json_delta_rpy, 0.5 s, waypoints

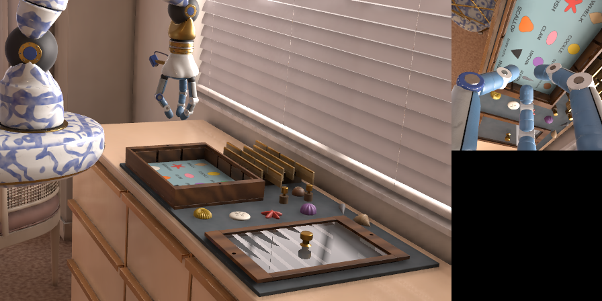R 413 32 195, 0 0 -100, 100 0 0, 22, tips 0 -19 147, 16 9 147, -16 9 146. Base. Camera -131 -1661 614, 36 89 -27, 93 -35 7

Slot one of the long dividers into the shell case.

{"arm": {"position": {"x": -0.4, "y": -0.2, "z": 0.2}, "thumb": {"thumb_x": 0.0, "thumb_y": 0.4, "thumb_z": -0.4}, "index": {"index_x": -0.1, "index_y": 0.6, "index_z": 0.3}, "middle": {"middle_x": -0.2, "middle_y": 0.0, "middle_z": 0.6}}, "base": {"forward": 46.0, "left": 1.0, "turn_left": 5.8}}
